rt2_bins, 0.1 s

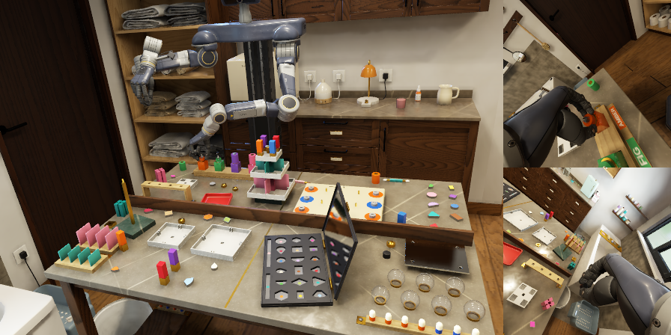R 583 -240 380, 5 0 -100, 100 0 5, 5, tips 14 36 125, 24 55 126, 6 57 125, -10 42 60, -22 40 55. L 444 -113 84, 4 1 -100, -1 100 1, 21, tips 16 -27 124, 24 -61 125, 6 -65 125, -10 -40 66, -21 -39 60. Base. Camera 1916 733 752, -85 -35 -40, -34 93 -9

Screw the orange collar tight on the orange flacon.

0 128 128 128 128 128 128 255 128 128 128 128 128 128 128 128 128 128 128 128 128 128 128 128 128 128 128 129 127 221 128 123 127 127 129 128 128 131 127 128 128 127 128 128 128 128 128 128
